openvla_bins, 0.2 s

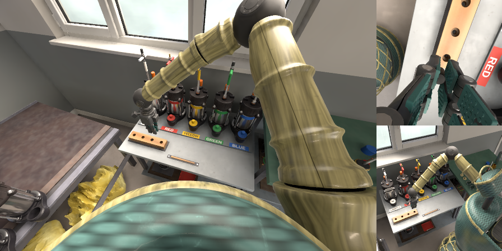R -203 25 784, 0 64 77, 29 -73 61, 10. Base. Camera 822, 0 -64 -77

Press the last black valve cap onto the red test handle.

135 87 112 128 128 128 16 128 128 128
